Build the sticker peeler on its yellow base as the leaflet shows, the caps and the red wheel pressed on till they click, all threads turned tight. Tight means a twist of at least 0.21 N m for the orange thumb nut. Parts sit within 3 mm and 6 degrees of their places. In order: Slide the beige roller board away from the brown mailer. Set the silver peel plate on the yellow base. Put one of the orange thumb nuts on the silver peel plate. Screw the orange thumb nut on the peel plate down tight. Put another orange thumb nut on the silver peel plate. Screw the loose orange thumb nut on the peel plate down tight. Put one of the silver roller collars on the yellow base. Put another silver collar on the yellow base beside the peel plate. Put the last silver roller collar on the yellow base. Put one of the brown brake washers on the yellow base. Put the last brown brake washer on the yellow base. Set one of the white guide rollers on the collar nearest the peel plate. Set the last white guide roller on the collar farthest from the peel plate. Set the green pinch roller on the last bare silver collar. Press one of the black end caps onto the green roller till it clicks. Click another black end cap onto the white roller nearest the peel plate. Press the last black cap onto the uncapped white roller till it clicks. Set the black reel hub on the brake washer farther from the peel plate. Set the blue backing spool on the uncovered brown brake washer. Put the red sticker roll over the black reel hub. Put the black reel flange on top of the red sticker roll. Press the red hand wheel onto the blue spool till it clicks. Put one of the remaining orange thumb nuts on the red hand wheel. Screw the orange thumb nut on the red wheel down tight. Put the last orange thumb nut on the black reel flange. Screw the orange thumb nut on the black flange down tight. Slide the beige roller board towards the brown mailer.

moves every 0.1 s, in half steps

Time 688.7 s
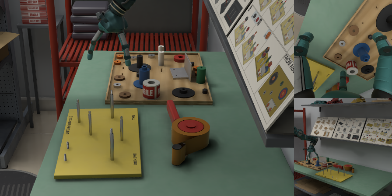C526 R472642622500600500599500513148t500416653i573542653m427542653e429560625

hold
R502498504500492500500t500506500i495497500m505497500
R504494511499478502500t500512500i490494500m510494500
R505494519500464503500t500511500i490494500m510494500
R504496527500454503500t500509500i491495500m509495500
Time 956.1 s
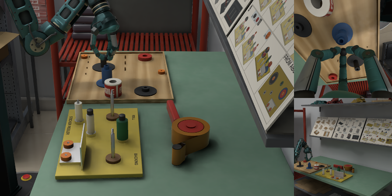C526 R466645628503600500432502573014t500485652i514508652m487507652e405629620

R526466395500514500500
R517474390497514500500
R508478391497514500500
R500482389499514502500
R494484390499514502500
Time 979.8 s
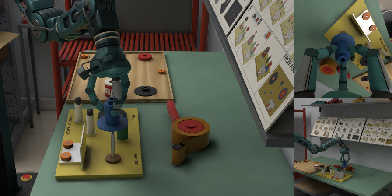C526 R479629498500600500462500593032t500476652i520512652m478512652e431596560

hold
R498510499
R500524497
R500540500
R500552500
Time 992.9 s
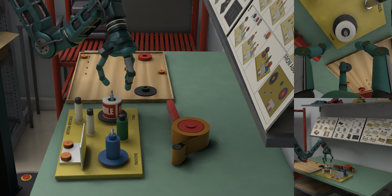C526 R481641564500600500447500585067t500458652i536521653m464521652e423622599

R557504592
R550510594
R544516595
R539524598
R536530596
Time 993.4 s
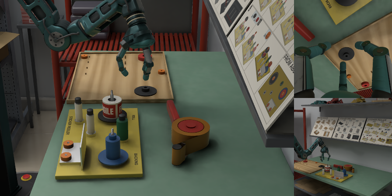C526 R496644591500600500447500585067t500458652i536521653m464521652e429620609

R528544589
R520554578
R511556553
R506550528
R502530510
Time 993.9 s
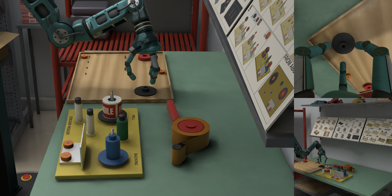C526 R500656607500600500447500585067t500458652i536521653m464521652e429620616

hold
R500500500
hold
R500502500t500502500i497498500m502499500
R500516500t500508500i493496500m507496500
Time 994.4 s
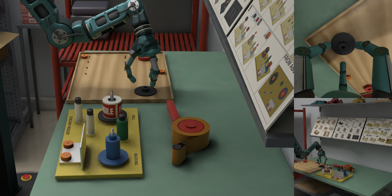C526 R500658608500600500447500585066t500458652i536521653m464521652e428620616

R498534499t500511500i489494500m510494500
R498540499t500511500i494497500m509495500
R498534499t500508498i489493496m511494497
R498520499t500500501i498499500m501499500
Rt500503499i495497498m505497498
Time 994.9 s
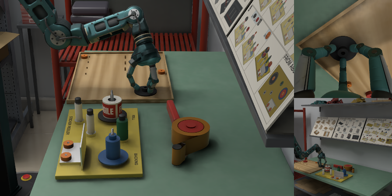C526 R500666608500600500447500585038t500472651i523513651m477513651e426621616

Rt500514495i484491493m517490492
Rt500524489i472484483m529483483
Rt500517493i480489489m520489489
Rt500507498i491495497m508495497
R500496500t500503499i495497499m504498499
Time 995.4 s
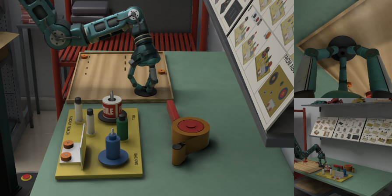C526 R500666608500600500447500585022t500479649i516509648m485509648e426621616

R500476500t500504499
R501450496
R497426482i494496497
R492416465m506497498
R486420445
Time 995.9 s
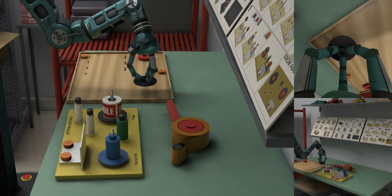C526 R499653604500600500447500585023t500478650i517510650m484509649e429620615

R481430428
R474444417m506497497
R471454412
R465464410
R458472409
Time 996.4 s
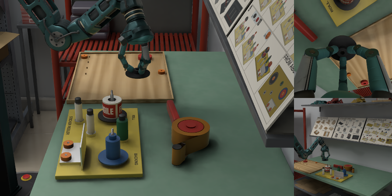C526 R493639583500600500447500585023t500478650i517510650m484509649e430619606

R451482409
R448488412
R446496415
R445500422
R454510439
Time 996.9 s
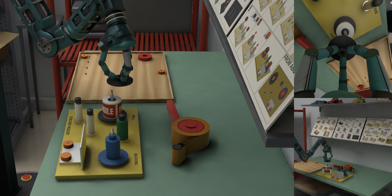C526 R479636561500600500447500585023t500478650i517510650m484509649e423621596

R466514460
R482512481
R495504493
hold
hold
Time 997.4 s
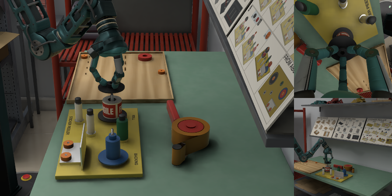C526 R475638556500600500447500585023t500478650i517510650m484509649e420622594

hold
R500510503
R499522504
R499534504
R500538503
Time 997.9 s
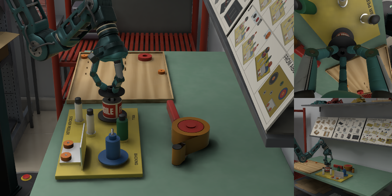C526 R475643556500600500447500585023t500478650i517510650m484509649e418624595

R499538502
R500530500
R500518500
Ri494496497
Ri494496497
Ri494496497
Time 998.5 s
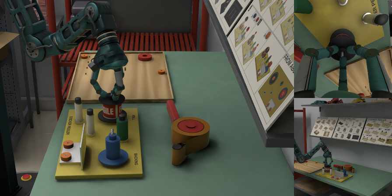C526 R475648556500600500447500585023t500478650i517510650m484509649e415625597

Rt500504499i496497498m504498498
Rt500501499i498499499m501499499
Rt500499500i501500500m499500500
Rt500499500i501501500
Rt500498500i502501500m499501500
Rt500497500i502501500m498501500
Rt500494501i506503501m493504501
Rt500487501i512507502m487508502
Rt500484501i516509502m483510502
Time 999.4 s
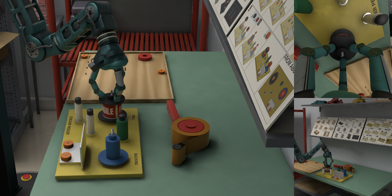C526 R475648556500600500447500585040t500470651i524514651m477513651e415625597

Rt500488501
Ri508505501m492505501
Rt500497501
R500494500
R500470500t500499500m499501500
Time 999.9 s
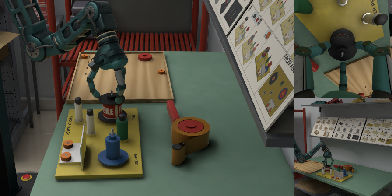C526 R474647557500600500447500585069t500457653i537521653m463521652e415625597

R503446503
R524438522500498500500
R545446546500496500500
R561466570500494500500
R569484587500494500500
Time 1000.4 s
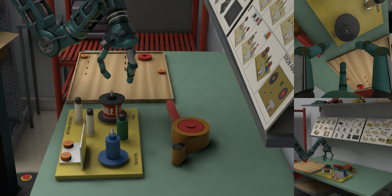C526 R484635567500600500444500583070t500457652i537521653m463522652e425621597

R567496595502492501500
R564498598500492500500
R559502602500492500500
R554502605500494500500
R547502607501494498500
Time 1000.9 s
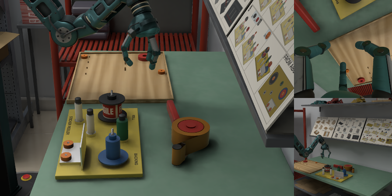C526 R500635593500600499439500580070t500457652i537521653m463522652e435616608

R540504610501494498500
R533506612501494498500
R527508612500494500500
R523508614500494500500
R518510615500492500500
